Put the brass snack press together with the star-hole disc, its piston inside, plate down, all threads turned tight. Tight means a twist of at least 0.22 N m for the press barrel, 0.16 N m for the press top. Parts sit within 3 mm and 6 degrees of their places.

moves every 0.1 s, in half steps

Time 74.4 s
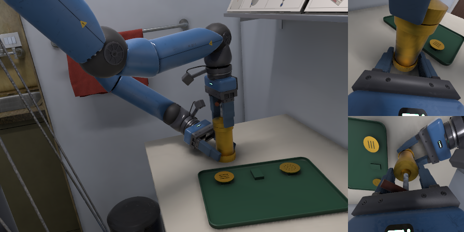C521 R523587449500600500476500597058e462521397 L524610447564534431427501432059e434531476

R497500500501610502500
R497500500501610502500
R497500500501610502500
R497500500500610500500
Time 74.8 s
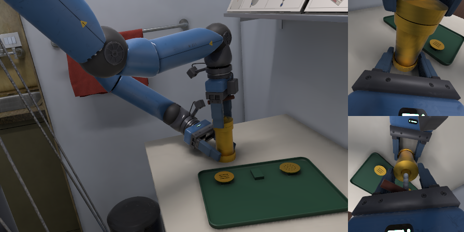C521 R523587449500600500556500583058e462521397 L524610447564534431427501432059e434531476

R497500500500610500500
R499500498500610500500
R499500498500610500500
R500500500500610500500
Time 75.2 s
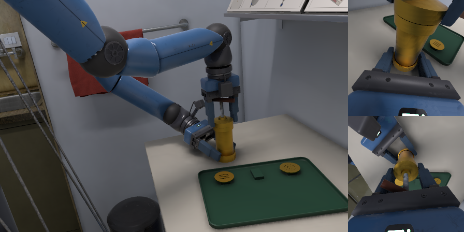C521 R523587449500600500599500514058e462521397 L524610447564534431427501432059e434531476

R500500500500610500500
R499500498500610500500
R499500498500602500528
R499500498500564500500
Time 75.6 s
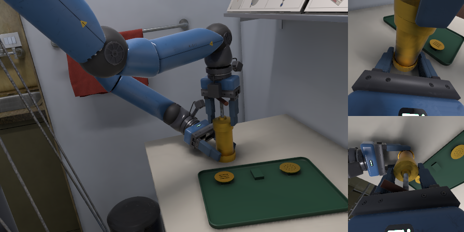C521 R523587449500600500581500442058e462521397 L524610447564534431427501432059e434531476

hold
hold
hold
hold
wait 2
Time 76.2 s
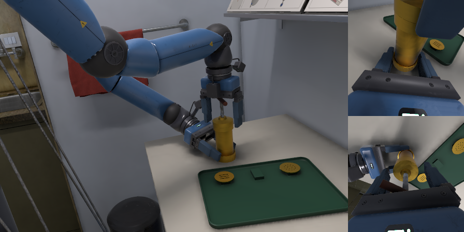C521 R523587448500600500579500439086e462521397 L524610447564534431427500432059e434531476

R498498501500458500500
R498498501500414500500
R500500500500400500500
R500500500500400500500
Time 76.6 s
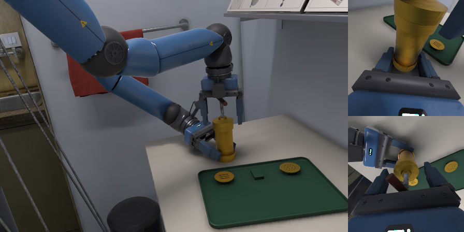C521 R523587449499600500599501485086e462521397 L524610447564534431427500432059e434531476

R500498500502398499500
R500498500502398499500
R499500498500398500500
R499500498500404500500
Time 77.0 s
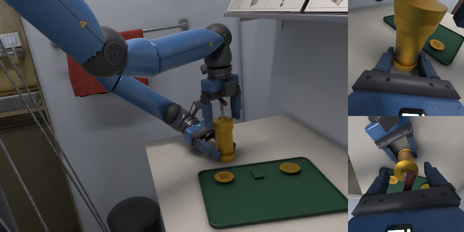C521 R523587449500600500581500559086e462521397 L524610447564534431427500432059e434531476

R498498501500440500500
hold
hold
R499500498500500500460
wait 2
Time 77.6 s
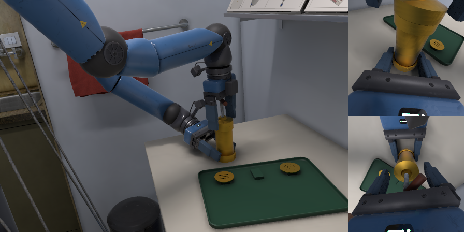C521 R523587449500600500563500578086e462521397 L524610447564534431427500432059e434531476

hold
hold
hold
hold
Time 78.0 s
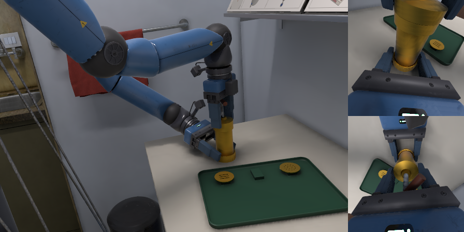C521 R523587449500600500563500578058e462521397 L524610447564534431427501432059e434531476

hold
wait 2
R499500498500532500500
R499500498500564500500
R499500498500574500500
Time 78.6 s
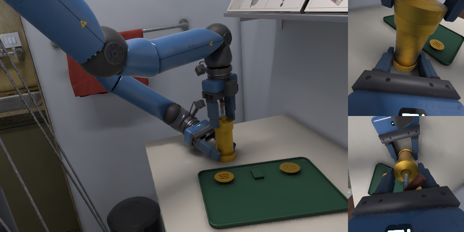C521 R523587449500600500579500561058e462521397 L524610447564534431427501432059e434531476

R499500498500574500500
R499500498500574500500
R499500498500572500500
R499500498500566500500
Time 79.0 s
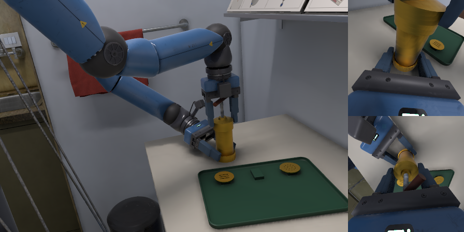C521 R523587449500600501600500510058e462521397 L524610447564534431427501432059e434531476

R499500498498556501500
R499500498498544501500
R499500498500534500500
R499500498500528500500
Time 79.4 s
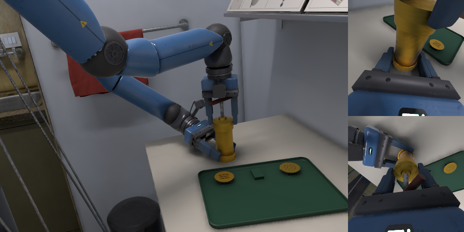C521 R523587449500600500597500475058e462521397 L524610447564534431426500432059e434531476

R499500498500522500500
R497500500500514500500
R497500500500510500500
R499500498500508500500
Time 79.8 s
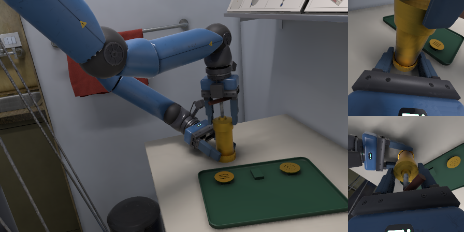C521 R523587449500600500593500465058e461521397 L524610447564534431426501433059e434531476

R499500498500508500500
R499500498500508500500
R497500500500508500500
R497500500500508500500
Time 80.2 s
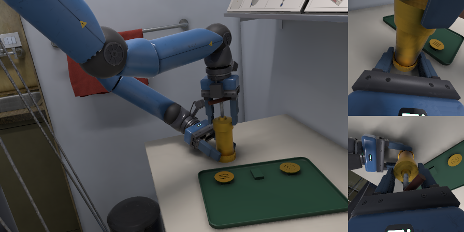C521 R523587449500600500592500460058e461521397 L524610447564534431426501433059e434531476

R499500498500508500500
R499500498500508500500
R499500498500508500500
R497500500498508501500
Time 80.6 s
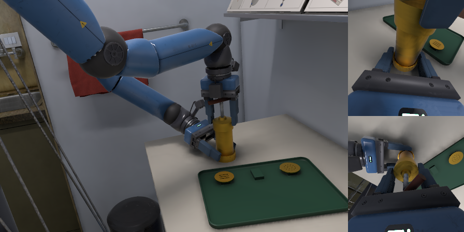C521 R523587449500600500590500456058e461522397 L524610447564534431426501433059e434531476

R499500498498508501500
R499500498500514500500
R499500498500518500500
R498500501500516500500
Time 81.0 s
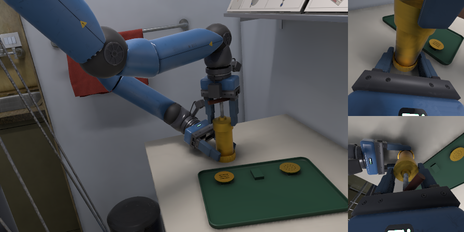C521 R523587448500600500586500449058e462521397 L524610447563534430426500433059e434530477

R500498500500496500500 L500498500500500500500
hold
hold
hold
hold
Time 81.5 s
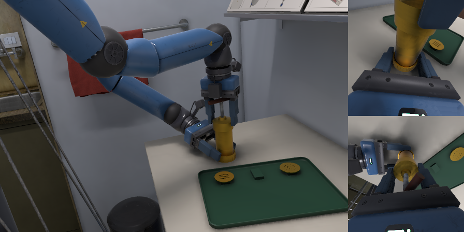C521 R523587449500600500587500451057e462521397 L524610447563534431426500433059e434530476

R499498498500498500529 L497500500500500500523
hold
hold
hold
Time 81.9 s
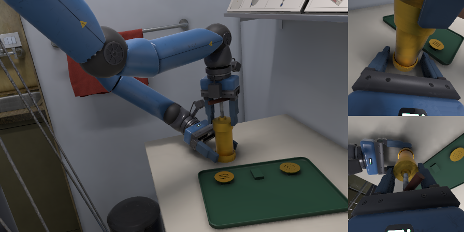C521 R523587448500600500587500451065e462521397 L524610447563534431426500433082e434531476

L500498500
R500500500
hold
hold
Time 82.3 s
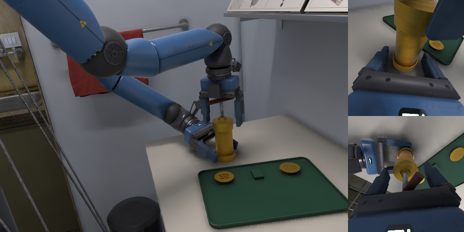C521 R523587448500600500587500451086e462521397 L524610447563534431426500433082e434531476

R498490501 L495496506
R498468501 L479484522
R500448500 L464474535
R499432498 L457470543
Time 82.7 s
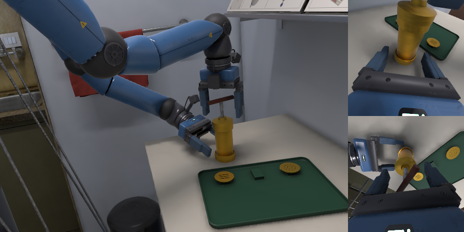C521 R523579448500600500587500451086e461522397 L519606453563535431426500433082e425534476

R497426500 L458470542
R500432500 L465472537
R501440502 L475480527
R502448499 L489490512
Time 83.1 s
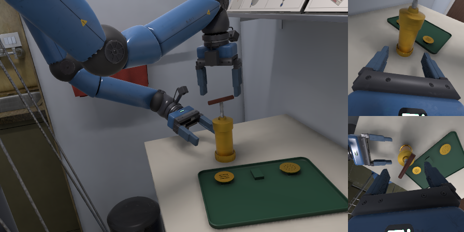C521 R523564449500600500587500451086e462521398 L512601460563535431426500433082e413537475

R500462500
R500482500
hold
hold
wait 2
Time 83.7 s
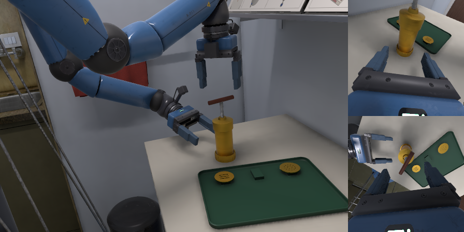C521 R523561449500600500587500451086e463520398 L512601460563534431426500433082e413537475

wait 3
R499498498
hold
hold
R500500500
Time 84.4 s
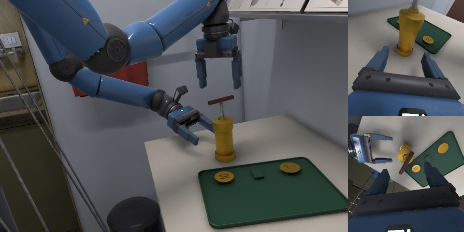C521 R523561448500600500587500451086e463520398 L512601460563534431426500433082e413537475

hold
hold
hold
hold
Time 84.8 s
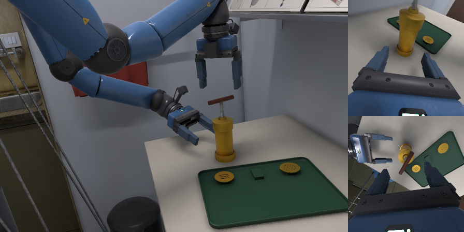C521 R523561448500600500587500451086e463520398 L512601460563534431426500433082e413537475

done
